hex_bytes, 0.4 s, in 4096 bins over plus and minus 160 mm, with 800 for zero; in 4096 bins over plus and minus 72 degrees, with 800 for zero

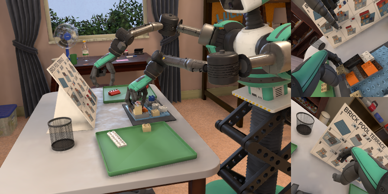R -193 298 1150, 0 100 1, -99 0 -13, 44, tips 15 17 124, 24 76 125, 6 76 125, -10 40 66, -21 40 59. L -54 387 1107, -2 100 2, 96 2 27, 25, tips 15 -25 124, 23 -65 125, 6 -65 125, -10 -42 56, -22 -41 51. Base. Camera 459, -1 30 95, 100 4 0

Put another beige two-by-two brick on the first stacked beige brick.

8008008008008008008AB8008008008008008008008008008008008008008008008027FD76E800800800DF67CF9EA8DC8146F886380870687A8008008007FA80A800800800800
